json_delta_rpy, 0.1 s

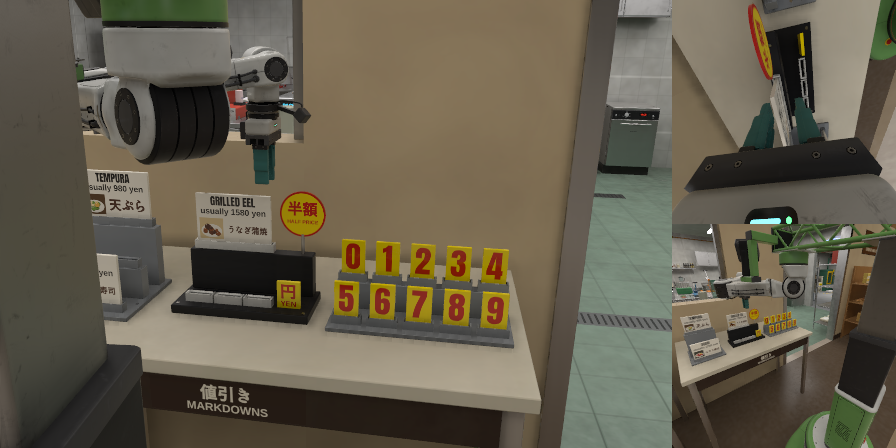R 853 -7 289, 1 0 -100, -99 11 -1, 32. Base. Camera -403 -253 575, 95 7 -29, 8 -100 1

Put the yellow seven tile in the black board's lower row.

{"arm": {"position": {"x": -8.9, "y": -21.7, "z": -3.3}}}
